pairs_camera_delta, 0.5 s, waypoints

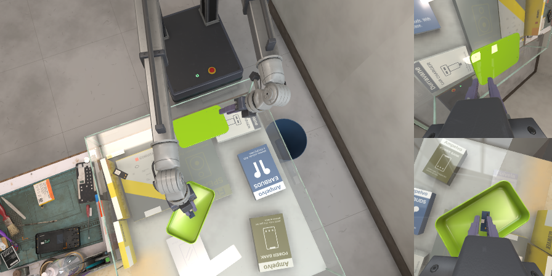R -54 239 961, 19 53 83, -86 49 -12, 15. L 66 -93 1019, -54 12 83, -83 2 -55, 22. Camera 1013, 0 -24 -97

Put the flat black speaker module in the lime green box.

R: position x=-2 y=-4 z=-11 rotation rx=-5.9 ry=+3.3 rz=-1.1 | L: position x=+1 y=-2 z=-10 rotation rx=-3.4 ry=-5.1 rz=-1.8
